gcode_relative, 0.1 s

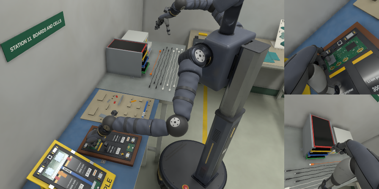R 502 -42 429, 0 0 -100, 100 0 0, 96, tips 15 -12 123, 21 106 124, 4 106 125, -13 107 122, -28 104 102. L 253 663 34, -9 -6 -99, -83 -55 10, 41, tips 15 -7 119, 14 -82 118, 6 -43 74, -10 -40 66, -21 -39 60. Base. Camera -428 1020 957, 57 -55 -61, -67 -74 5

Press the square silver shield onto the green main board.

T2 G91 G1 X0.4 Y-0.3 Z0.1 A0.0 B0.0 C0.0 S44.8
T2 M100 (index) 0.1 -1.5 -0.2
